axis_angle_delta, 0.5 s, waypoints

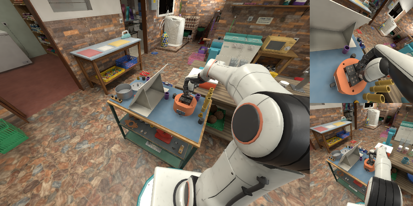R 641 2 172, -1 0 -100, 96 27 -1, 2, tips 22 53 177, 33 75 178, 8 77 178, -14 61 80, -31 59 72. Base. Camera 22 167 666, 70 9 -71, 13 -99 0

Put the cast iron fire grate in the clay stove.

position: 0.0 0.0 -0.8; rotation: -0.48 0.84 0.25 8.2; gripper: 0.0; thumb: 0.0 1.0 -0.3; index: -0.1 -0.4 -0.1; middle: 0.1 -0.7 -0.3; ring: 0.0 0.0 0.0; little: 0.1 0.0 0.0
